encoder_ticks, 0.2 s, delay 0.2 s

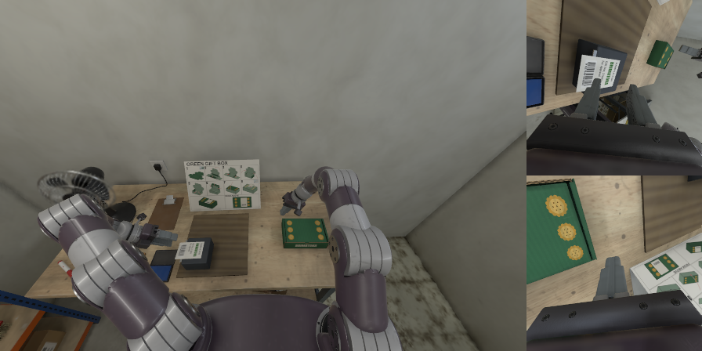R joints 0 50 22 71 41 44 -33, 538 -90 147, 1 45 -89, -3 89 45, 0. L joints 53 58 8 84 -144 -70 -67, 373 395 172, 15 -72 -68, 13 -66 74, 42. Torso joints 902. Base. Camera 26 4 882, 73 1 -69, 1 -100 0
2053,2617,2302,2853,2509,2552,1667,0,2649,2706,2140,3007,413,1255,1287,42,902,0,0,2048

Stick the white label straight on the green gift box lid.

2054,2617,2302,2853,2509,2553,1666,0,2666,2908,2063,2745,303,1095,1292,42,902,0,0,2048
